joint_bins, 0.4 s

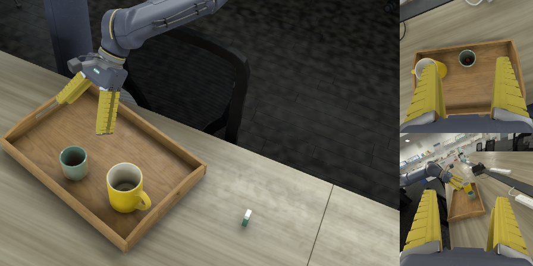R joints 42 59 -60 129 48 -15 -130, 525 -111 353, 52 84 -15, 73 -52 -43, 110. L joints 52 52 -63 103 -138 63 -2, 670 271 194, 52 -34 -79, -54 -84 0, 110. Camera 1380 569 1097, -62 -2 -78, -13 99 8

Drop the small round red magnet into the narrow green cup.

128 128 128 128 128 128 128 255 128 129 128 129 128 128 128 255
